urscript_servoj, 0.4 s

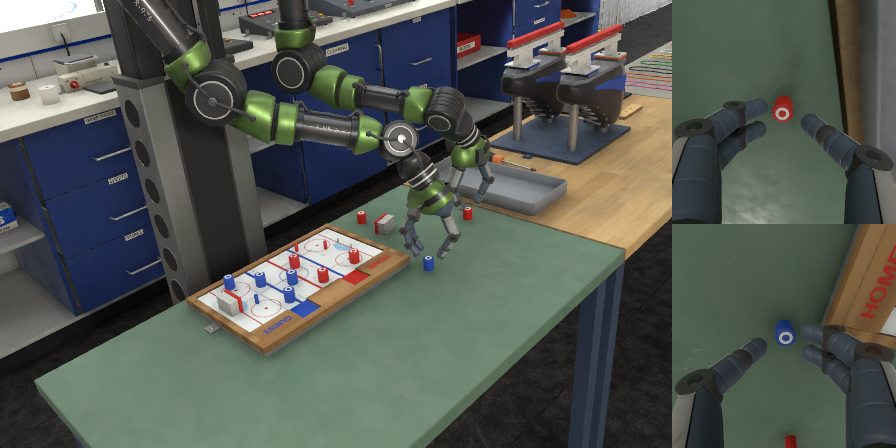R joints -49 21 53 -25 -44 -137, 458 166 48, -6 -2 -100, -94 -32 6, 31, tips 0 -25 146, 12 23 147, -12 24 147. L joints 22 -9 90 -31 -58 -122, 388 395 47, -2 -5 -100, 36 93 -6, 31, tips 0 25 145, 12 -23 147, -12 -24 146. Torso joints 759. Base. Camera 1179 -686 693, -68 58 -46, 68 72 -10
servoj([-0.8489, 0.3672, 0.9295, -0.4353, -0.7733, -2.3912]) # right
rq_move(192) # right
set_thumb([0.000, -0.025, 0.146]) # right
set_index([0.012, 0.023, 0.147]) # right
set_middle([-0.012, 0.024, 0.147]) # right
servoj([0.3927, -0.1593, 1.5767, -0.5385, -1.0135, -2.1365]) # left
rq_move(192) # left
set_thumb([0.000, 0.025, 0.145]) # left
set_index([0.012, -0.023, 0.147]) # left
set_middle([-0.012, -0.024, 0.146]) # left
set_torso([0.759])
set_base([0.000, 0.000, 0.0000])

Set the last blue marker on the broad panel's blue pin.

servoj([-0.8514, 0.3696, 0.9045, -0.4525, -0.7426, -2.3767]) # right
set_index([0.012, 0.023, 0.146]) # right
set_index([0.012, -0.024, 0.147]) # left
set_base([0.000, 0.000, 0.0004])
